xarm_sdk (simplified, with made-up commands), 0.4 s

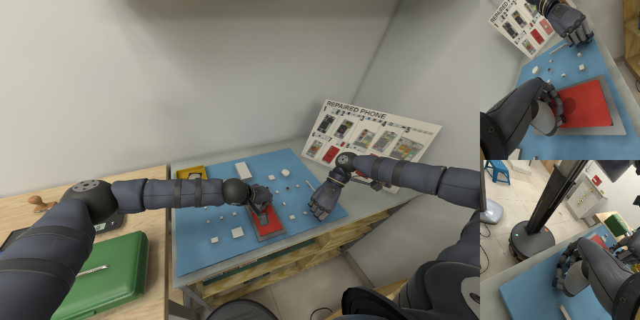R 351 -391 889, -3 4 -100, -56 83 5, 4, tips 17 33 107, 18 60 108, 6 44 74, -10 40 66, -22 39 60. L 419 -174 911, 2 -3 -100, -40 91 -4, 0, tips 17 -39 106, 20 -51 108, 7 -43 68, -10 -41 61, -21 -40 55. Base. Camera 131 -21 1458, 71 -18 -68, -24 -97 0
right.set_servo_cartesian([351.0, -390.9, 888.8, 177.3, -0.1, -145.8])
right.set_gripper_position(36)
right.move_thumb(17.2, 32.8, 106.6)
right.move_index(18.0, 60.2, 108.3)
right.move_middle(6.4, 43.5, 74.1)
right.move_ring(-10.2, 40.3, 66.2)
right.move_little(-21.6, 39.2, 59.9)
left.set_servo_cartesian([419.5, -174.4, 911.2, -177.9, 0.3, -156.2])
left.set_gripper_position(0)
left.move_thumb(17.2, -39.3, 106.2)
left.move_index(20.0, -50.9, 107.7)
left.move_middle(6.8, -43.4, 67.9)
left.move_ring(-9.8, -41.1, 60.6)
left.move_little(-21.1, -40.1, 54.7)
base.move(0.0, 0.0, 0.0)

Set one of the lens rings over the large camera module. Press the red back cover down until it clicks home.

right.set_servo_cartesian([350.8, -390.7, 889.1, 177.3, -0.1, -145.8])
right.set_gripper_position(9)
right.move_thumb(18.1, 34.3, 105.0)
right.move_index(19.0, 55.8, 105.8)
right.move_middle(6.4, 43.5, 71.1)
right.move_ring(-10.2, 40.3, 63.2)
right.move_little(-20.6, 39.2, 56.9)
left.set_servo_cartesian([419.2, -174.8, 898.4, -177.9, 0.3, -156.2])
left.move_thumb(18.2, -42.3, 105.1)
left.move_index(20.2, -49.1, 106.7)
left.move_middle(6.7, -43.4, 68.7)
left.move_ring(-10.0, -41.2, 60.5)
left.move_little(-20.7, -40.1, 54.5)
